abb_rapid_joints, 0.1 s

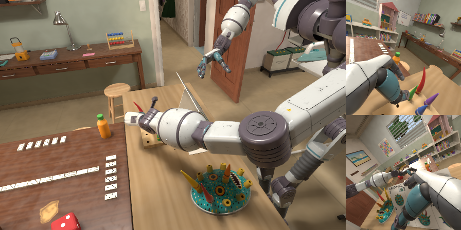R joints 52 107 -78 136 -147 -21 -76, 382 -283 1076, -1 91 -42, 100 2 0, 119, tips 21 -14 152, 30 130 154, 6 130 154. L joints 85 17 -93 68 96 -17 38, 812 -201 898, -21 -72 -66, -96 27 1, 20, tips 22 -30 153, 23 -86 155, 9 -54 93. Torso joints 525. Base. Camera 763 661 1541, -12 -79 -60, -98 18 -4
T_ROB_R: MoveAbsJ [52.0,107.5,-77.5,136.4,-147.3,-21.4,-76.3], vmax, fine, tool0;
T_ROB_R: g_MoveTo 119.0;
T_ROB_R: Set_thumb [21.4,-13.5,151.9];
T_ROB_R: Set_index [29.9,129.7,153.6];
T_ROB_R: Set_middle [5.8,130.3,154.5];
T_ROB_L: MoveAbsJ [85.0,17.4,-93.5,68.0,95.6,-17.3,37.9], vmax, fine, tool0;
T_ROB_L: g_MoveTo 19.6;
T_ROB_L: Set_thumb [21.6,-30.4,152.7];
T_ROB_L: Set_index [23.0,-86.4,154.6];
T_ROB_L: Set_middle [8.7,-54.2,92.8];
Set_torso [524.8];
Set_base [0.0,0.0,0.0];

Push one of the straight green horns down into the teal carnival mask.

T_ROB_R: MoveAbsJ [52.1,107.6,-77.5,136.5,-147.3,-21.4,-76.3], vmax, fine, tool0;
T_ROB_R: Set_thumb [21.3,-13.4,152.0];
T_ROB_R: Set_index [30.0,129.5,153.6];
T_ROB_R: Set_middle [5.7,130.2,154.5];
T_ROB_L: MoveAbsJ [80.7,15.5,-90.8,63.8,97.1,-16.9,32.4], vmax, fine, tool0;
T_ROB_L: g_MoveTo 19.8;
T_ROB_L: Set_thumb [21.6,-30.7,152.7];
T_ROB_L: Set_middle [8.7,-54.4,92.3];
